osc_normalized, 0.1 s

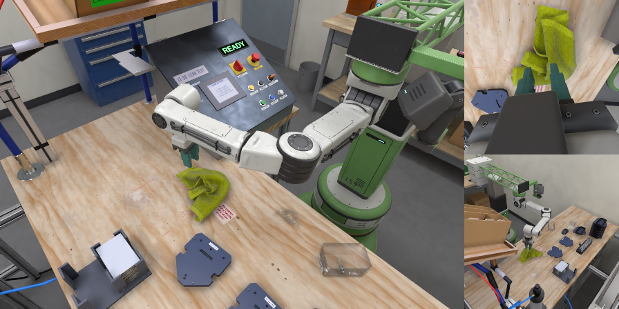R 775 -308 1060, 0 0 -100, -95 -30 0, 28. Camera 1117 239 1701, -50 -52 -70, -73 69 1

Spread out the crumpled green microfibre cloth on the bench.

[0.028, -0.018, 0.003, -0.003, -0.003, -0.047, 0.40]
